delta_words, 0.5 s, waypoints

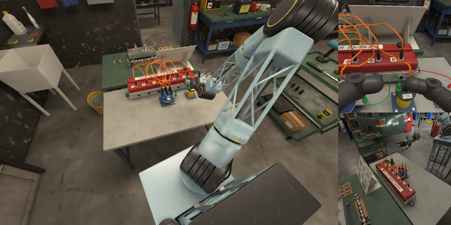R 183 656 807, -14 37 92, 99 0 15, 29, tips 0 -27 158, 30 123 159, 0 25 160, -30 125 157. Base. Camera 979, 0 81 59, 100 0 0

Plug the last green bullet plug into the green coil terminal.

R right 24 up 1 near 26 tipnear 7 ccw 18 tipright 2 open 1t500500500i500503497m500500500r500500500 B500500500
